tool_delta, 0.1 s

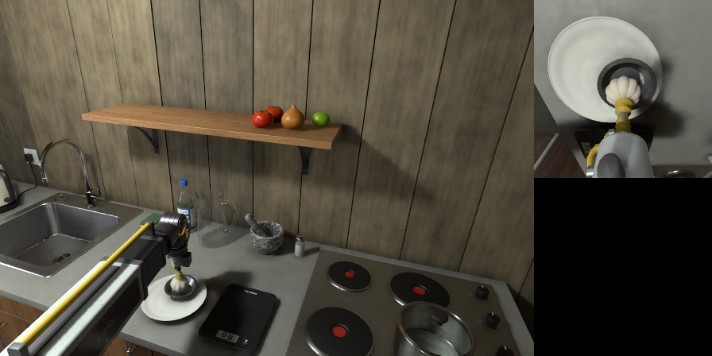R -264 699 817, 0 100 0, 9 0 100, 0. Camera 761, 1 40 92, 100 -2 0

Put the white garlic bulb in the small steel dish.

R500500515500500500500
